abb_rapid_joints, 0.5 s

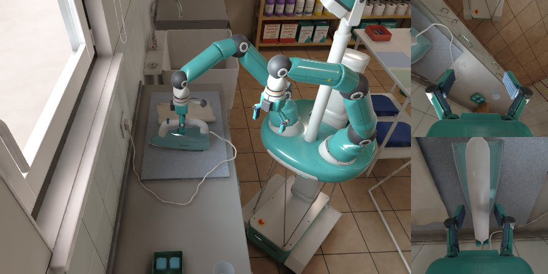R joints 19 24 81 -20 70 34, 492 -419 129, 0 0 -100, 72 69 0, 61. L joints -43 36 55 -15 102 41, 437 -33 324, 0 0 -100, 0 100 0, 96. Torso joints 516. Camera 1228 376 1080, -54 -48 -69, -67 74 1
T_ROB_R: MoveAbsJ [18.6,24.3,80.6,-20.1,69.6,33.7], vmax, fine, tool0;
T_ROB_R: g_MoveTo 61.0;
T_ROB_L: MoveAbsJ [-42.7,36.2,54.8,-15.0,102.4,41.3], vmax, fine, tool0;
T_ROB_L: g_MoveTo 96.0;
Set_torso [516.4];

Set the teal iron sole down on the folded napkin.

T_ROB_R: MoveAbsJ [18.5,24.4,80.4,-20.1,69.8,33.4], vmax, fine, tool0;
T_ROB_R: g_MoveTo 21.0;
